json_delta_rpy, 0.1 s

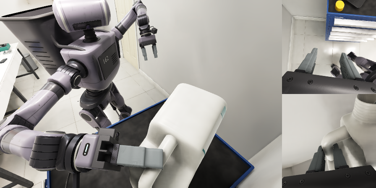R 535 -565 309, 99 13 3, 0 26 -96, 24. L 389 78 176, 29 -35 -89, -79 -62 -1, 58. Camera 547 -655 546, -23 71 -67, 96 26 -6

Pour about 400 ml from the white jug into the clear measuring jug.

{"right": {"position": {"x": -0.7, "y": -0.9, "z": 0.5}, "rotation": {"roll": 0.3, "pitch": -0.2, "yaw": 0.0}, "grip": 0.00}}
